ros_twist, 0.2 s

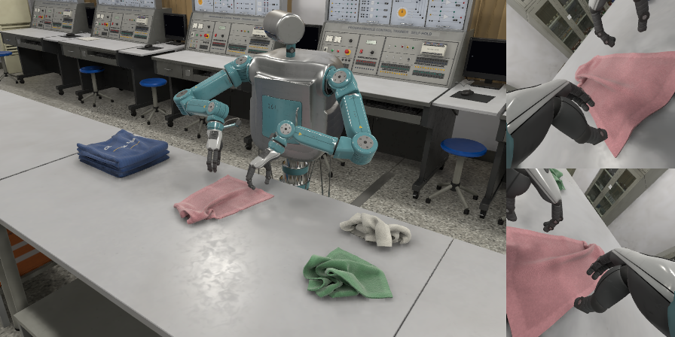R 480 -81 898, 3 1 -100, 90 43 3, 52, tips 15 14 124, 21 80 125, 4 80 125. L 454 108 866, 3 -1 -100, -93 36 -3, 52, tips 15 -13 125, 21 -80 126, 4 -80 125. Base. Camera 1632 934 1598, -73 -53 -42, -59 81 0

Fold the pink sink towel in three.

right_twist: {linear: {x: -0.091, y: -0.012, z: -0.040}, angular: {x: 0.02, y: 0.03, z: -0.51}}
right_gripper: {position: 0.052}
right_thumb: {thumb_x: 0.000, thumb_y: 0.000, thumb_z: 0.000}
right_index: {index_x: 0.000, index_y: 0.000, index_z: 0.000}
right_middle: {middle_x: 0.000, middle_y: 0.000, middle_z: 0.000}
left_twist: {linear: {x: -0.001, y: 0.000, z: -0.022}, angular: {x: 0.00, y: 0.02, z: 0.01}}
left_gripper: {position: 0.051}
left_thumb: {thumb_x: 0.000, thumb_y: 0.000, thumb_z: 0.000}
left_index: {index_x: 0.000, index_y: 0.000, index_z: 0.000}
left_middle: {middle_x: 0.000, middle_y: 0.000, middle_z: 0.000}
cmd_vel: {linear: {x: 0.000, y: 0.000}, angular: {z: 0.00}}
